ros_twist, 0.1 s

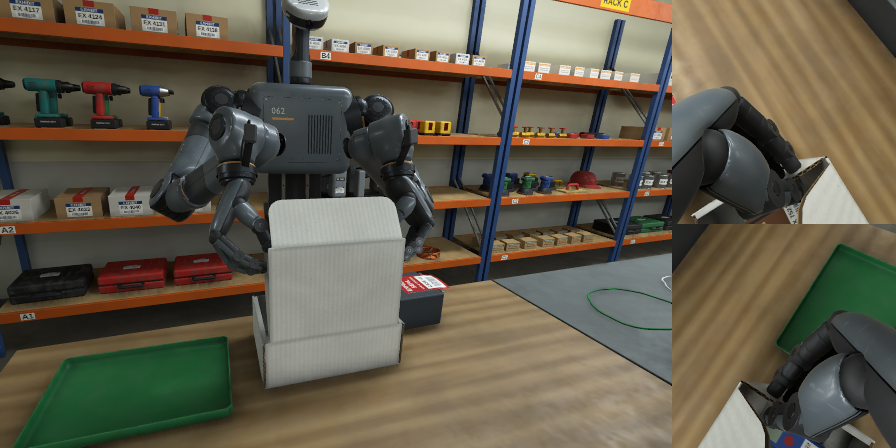R 627 -121 212, 30 63 -72, 29 -78 -56, 6, tips 16 32 125, 24 52 124, 6 56 125, -13 53 122. L 603 111 212, 44 -54 -72, -11 -82 56, 6, tips 15 -32 125, 24 -53 124, 6 -56 125, -13 -54 122. Base. Camera 1167 -127 439, -93 21 -29, 21 98 4

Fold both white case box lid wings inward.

right_twist: {linear: {x: -0.069, y: -0.003, z: -0.037}, angular: {x: 0.11, y: -0.60, z: -0.15}}
right_gripper: {position: 0.000}
right_thumb: {thumb_x: 0.000, thumb_y: 0.000, thumb_z: 0.000}
right_index: {index_x: 0.010, index_y: 0.009, index_z: 0.008}
right_middle: {middle_x: 0.000, middle_y: 0.000, middle_z: 0.000}
right_ring: {ring_x: 0.000, ring_y: 0.000, ring_z: 0.000}
left_twist: {linear: {x: -0.073, y: -0.018, z: -0.040}, angular: {x: -0.02, y: -0.57, z: 0.16}}
left_gripper: {position: 0.000}
left_thumb: {thumb_x: 0.000, thumb_y: 0.000, thumb_z: 0.000}
left_index: {index_x: 0.000, index_y: 0.000, index_z: 0.000}
left_middle: {middle_x: 0.000, middle_y: 0.000, middle_z: 0.000}
left_ring: {ring_x: 0.000, ring_y: 0.000, ring_z: 0.000}
cmd_vel: {linear: {x: 0.000, y: 0.000}, angular: {z: 0.00}}
